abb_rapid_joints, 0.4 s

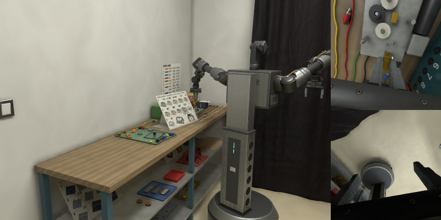R joints 124 27 -124 90 -73 29 149, 569 -273 257, 0 0 -100, 0 -100 0, 110. L joints -23 112 -21 70 -52 33 104, 311 784 132, 0 0 -100, -36 93 0, 13. Torso joints 763. Base. Camera -1884 -1042 612, 68 71 -20, 72 -69 0
T_ROB_R: MoveAbsJ [123.7,27.4,-123.9,90.5,-72.9,29.4,148.5], vmax, fine, tool0;
T_ROB_R: g_MoveTo 110.0;
T_ROB_L: MoveAbsJ [-22.9,111.9,-20.7,70.3,-52.1,33.4,103.7], vmax, fine, tool0;
T_ROB_L: g_MoveTo 13.3;
Set_torso [763.2];
Set_base [0.0,0.0,0.0];

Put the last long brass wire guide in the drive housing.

T_ROB_L: MoveAbsJ [-28.9,109.0,-16.7,69.8,-49.6,30.5,105.2], vmax, fine, tool0;
T_ROB_L: g_MoveTo 0.0;
